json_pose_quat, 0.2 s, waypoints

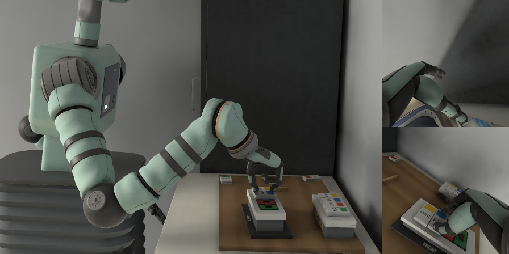R 500 -302 943, -1 31 -95, 100 8 1, 13, tips 13 21 104, 13 56 105, 5 36 62. L 200 216 673, 63 -58 -52, -28 -79 54, 81, tips 13 10 103, 18 -89 104, 3 -89 105. Base. Camera 417 -1433 1301, -7 98 -20, 100 7 0
{"right": {"position": [0.500, -0.302, 0.943], "rotation": [0.112, -0.670, -0.725, -0.113], "gripper": 0.013, "thumb": [0.013, 0.021, 0.104], "index": [0.013, 0.056, 0.105], "middle": [0.005, 0.036, 0.062]}, "left": {"position": [0.200, 0.216, 0.673], "rotation": [0.322, 0.870, -0.025, 0.372], "gripper": 0.081, "thumb": [0.013, 0.010, 0.103], "index": [0.018, -0.089, 0.104], "middle": [0.003, -0.089, 0.105]}, "base": [0.000, 0.000, 0.000]}

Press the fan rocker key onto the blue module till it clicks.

{"right": {"position": [0.500, -0.302, 0.944], "gripper": 0.007, "thumb": [0.013, 0.021, 0.105], "index": [0.013, 0.055, 0.105], "middle": [0.005, 0.037, 0.062]}, "left": {"rotation": [0.322, 0.870, -0.025, 0.373]}}
